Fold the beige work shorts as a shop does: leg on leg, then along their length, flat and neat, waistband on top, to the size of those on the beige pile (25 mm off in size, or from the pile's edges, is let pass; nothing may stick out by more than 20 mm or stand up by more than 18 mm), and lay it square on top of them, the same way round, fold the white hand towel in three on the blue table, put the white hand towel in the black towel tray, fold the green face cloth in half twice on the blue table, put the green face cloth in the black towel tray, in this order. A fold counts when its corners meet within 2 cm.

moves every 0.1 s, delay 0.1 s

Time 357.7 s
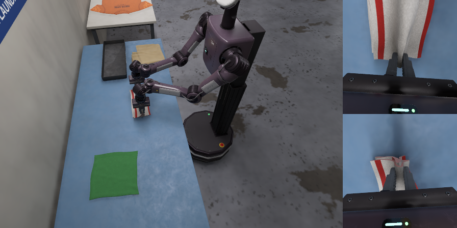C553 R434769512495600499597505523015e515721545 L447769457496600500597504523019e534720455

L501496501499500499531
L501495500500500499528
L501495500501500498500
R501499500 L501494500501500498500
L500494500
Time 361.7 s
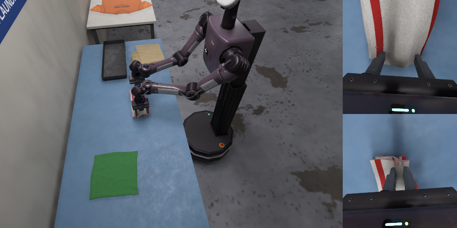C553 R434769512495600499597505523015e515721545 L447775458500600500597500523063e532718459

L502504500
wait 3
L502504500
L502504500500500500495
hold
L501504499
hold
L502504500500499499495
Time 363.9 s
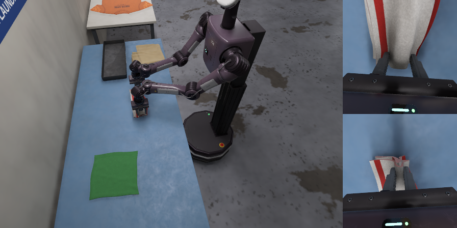C553 R434769512495600499597505523015e515721544 L446775458500600500597500523045e532717459

hold
L503504500
hold
L502504499500500500495
hold
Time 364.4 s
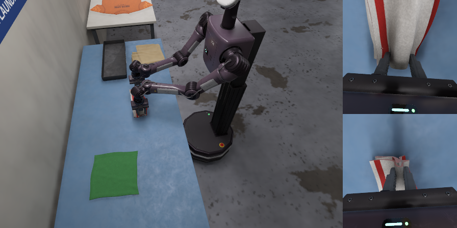C553 R434769512495600499597505523015e515721544 L446775458500600500597500523037e531717459

hold
hold
L502504499500500499494
hold
hold
hold
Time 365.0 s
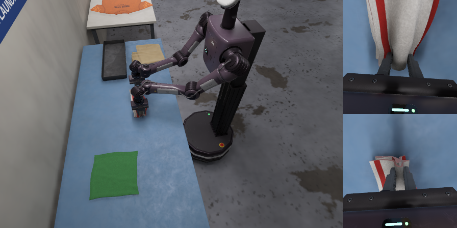C553 R434769512495600499597505523015e515721544 L445775458500600500597500523032e531717459

L502505500500500500494
hold
L503504499500500499490
L503504499500500499490
L503504500
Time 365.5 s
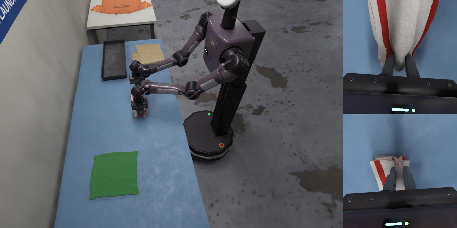C553 R434769512495600499597505523015e515721544 L445775458499600500597500523022e531717460

L503504500
L502504499500499499495
hold
L502504500500500500490
L502504500499500500490
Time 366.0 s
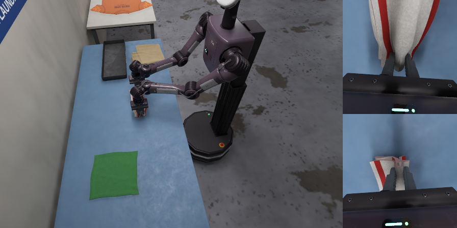C553 R434769512495600499597505523015e515721544 L445775458500600500597500523021e531716460

L503504500500500499496
L502504499500500499500
L502504500500500499491
L502504500500500500491
hold
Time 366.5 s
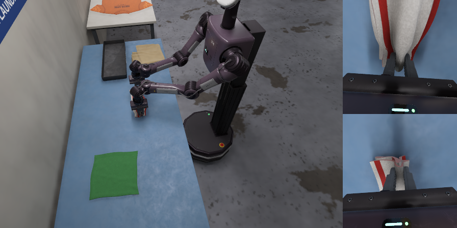C553 R434769512495600499597505523015e515721544 L445775458500600500597500523018e530716460

L502504499
hold
hold
L502504499500499499492
L502504499500499499492
L502504499499500500500
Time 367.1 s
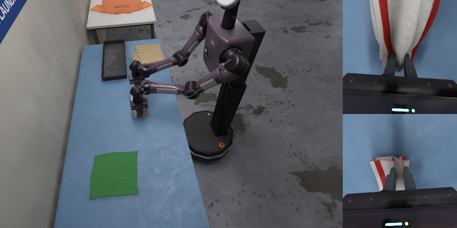C553 R434768512495600499597505523015e515721544 L444775458500600500597500523016e530716460

hold
hold
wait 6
L501500499
R500498500 L501496499500500501500
R500496500499500501500 L500492499500500502500
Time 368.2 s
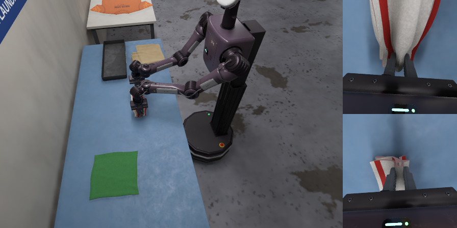C553 R434769512495600499597505523015e515721544 L444775458500600500597500523016e530716460

R501494500 L501488499499500503500
R502493501 L501483500499500504500
R502491501500500501500 L501482500499500504500
R500488500499500503500 L499481499499499504500
R500486500499499504500 L499480499499499505500
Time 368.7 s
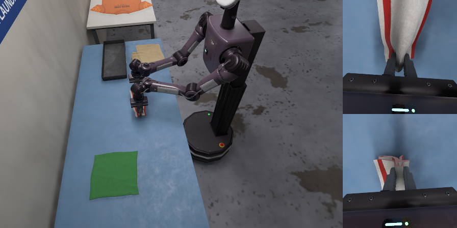C553 R434766512494600498597506523015e515722546 L444769458495600499597505523015e532718457

R499482500499499506500 L499478499498499507500
R499478500498499508500 L500479500498499508500
R499477500498499508500 L499478500498499509500
R498478501498499508500 L499478500498499508500
R496479500498498507500 L498480500498498507500
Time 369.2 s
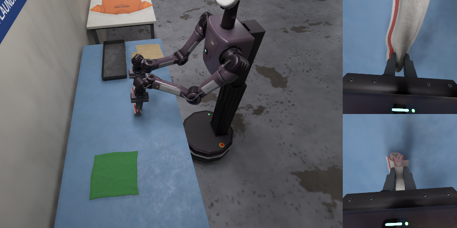C553 R433756512481598495595519524015e516723551 L443757457482598496595519524015e534720452

R494480501498498507500 L497480501498497507500
R492481502498498507500 L497481501498498507500
R491482502498498506500 L496482502498498507500
R490483501498498506500 L496483502498498506500
R490484501499498506500 L496483502498498506500
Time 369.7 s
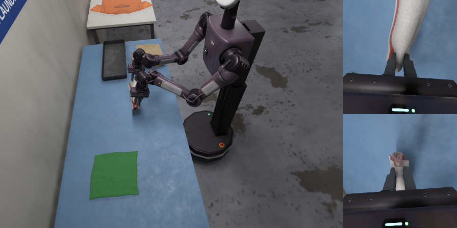C553 R429745512470595490591532526015e516724552 L441747458470595491591532527015e534720448

R490486501499498506500 L496486502499498506500
R491487502499499505500e496495491 L496487503499498505500
R492489502499499504500e495495491 L497489503499499504500
R494491501499499503500 L498491502499499503500
R497495501 L500495501499499502500
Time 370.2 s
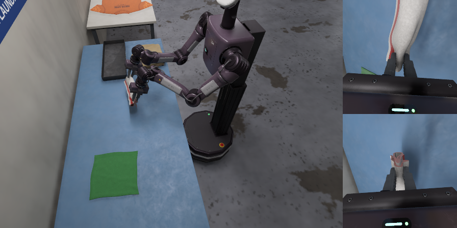C553 R423738513461591487587541528015e515722550 L438739460462592488587540529015e533718447

R500498501500500501500
hold
R502499500
hold
R501499500500500500490
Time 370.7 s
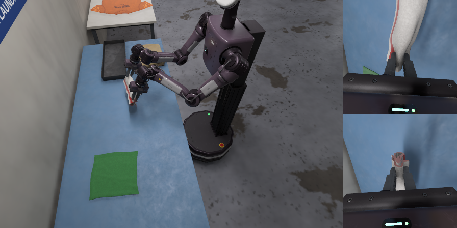C553 R422737513460591486586542528015e515722549 L437738460461591487586542529015e532718446

hold
hold
R501498500500500501493
R501498500500500501493
R502499501500500500493
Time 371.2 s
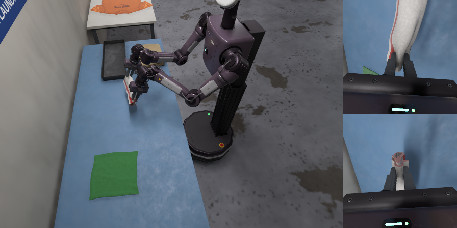C553 R422737513460591486586542528014e515722549 L437738460461591487586542529015e532718446

hold
R501499500
hold
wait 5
B502496499
B505489498
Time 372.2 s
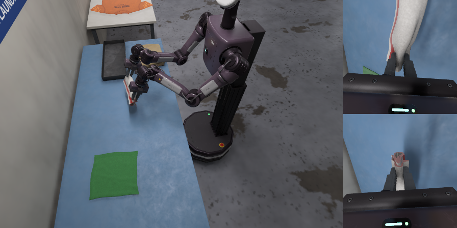C553 R422737513460591486586542528014e514722549 L437738460461591487586542529015e532718446

L500499501 B508482497
B511474495
B514467493
B517461492
B519455491
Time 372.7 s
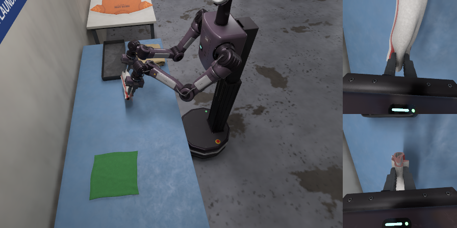C553 R413737528460591487587542527014e508722560 L428738474460591488587541527015e524718457

B521450490
B523446490
B525442489
B526439488
B527437487
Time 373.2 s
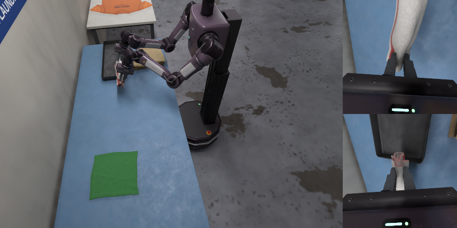C553 R396737561459591489588542524014e492722589 L408738507460591489588542524015e504718485

B527437488
B527437488
B526437488
B526439488
B525442488
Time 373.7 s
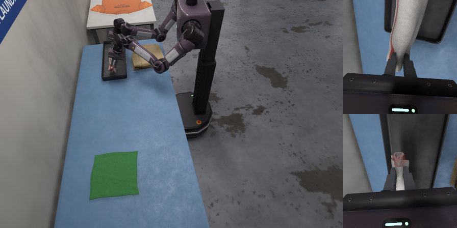C553 R376737602459591491589542519014e474722625 L386738547459591491589542520015e482718520

B523445489
B522449490
B520455491
B517461492
B514467494
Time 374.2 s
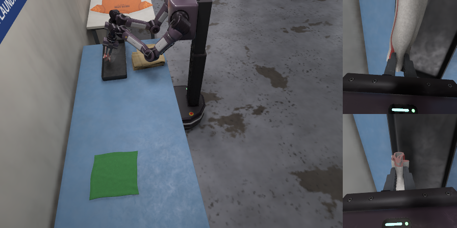C553 R362737636459591492589542516014e460722655 L370738581459591492589542516015e463718550

B511473495
B508480496
B505488498
hold
hold
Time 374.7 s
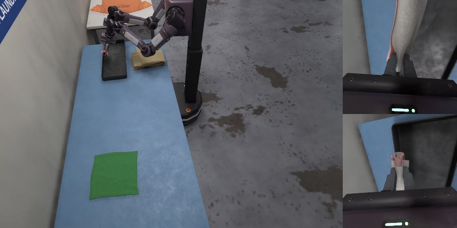C553 R357737649458591493590542515014e455722670 L364738594459591493590542515015e456718564

hold
hold
hold
hold
hold
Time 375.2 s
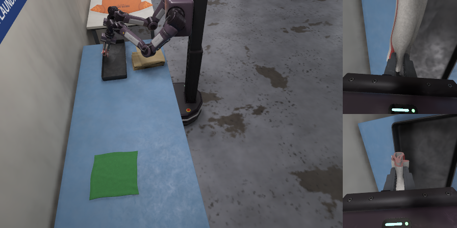C553 R357737648458591493589542515014e455722669 L364738593459591493590542515015e456718565

hold
hold
R503501502500500498500 L503501502500501498500
R505504505501501496500 L505504505500501496500
R505506507501501495500 L506507507501501495500
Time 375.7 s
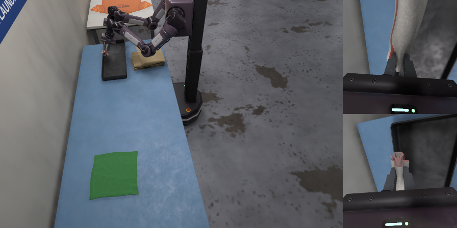C553 R358738649460591493590541515014e454722670 L364739594460591493590541515015e456718565

R506508508501500494500 L507508508501501494500
R507509508501500493500 L508509508501500493500
R508510508501501492500 L509510508501500492500
R508510508501501491500 L509511508501501492500
R507511508502500491500 L508512508502501491500
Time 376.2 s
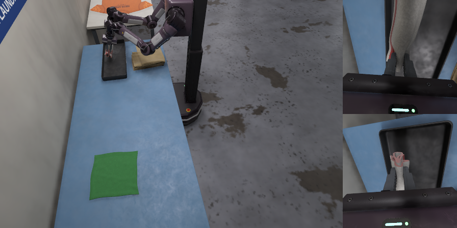C553 R361743653473596495595528515014e453721673 L368745599473596495595528515015e455717568

R507512507502500491500 L508513507502501491500
R507513507502501491500 L508513506502501491500
R507512506501500493500 L507514505501500492500
R506512505501500494500 L506513505501500493500
R506513504501500494500 L506513504501500494500
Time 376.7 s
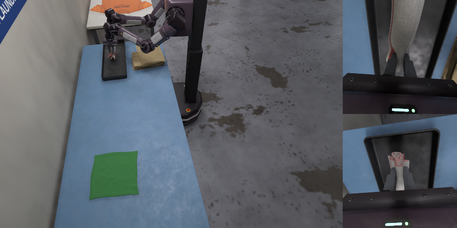C553 R364751657488599498598512515014e451719675 L371753603488599498598512515014e454715574

R505512503501500494500 L505513503501500495500
R504511503501500495500 L505512502501500495500
R504509502501500496500 L505510502501500495500
R503507501501500496500 L504508501501500496500
R503505501501500497500 L503506501501500497500
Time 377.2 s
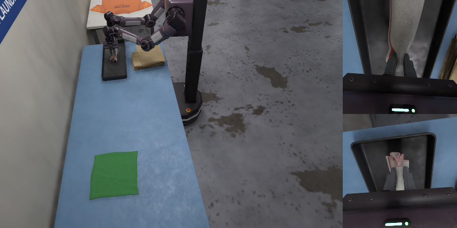C553 R366758659498600500599502515014e450719674 L373760605498600500599502515014e454714579

R502502500 L502503500
R502500500 L502500499
hold
hold
L502499499500500499500
hold
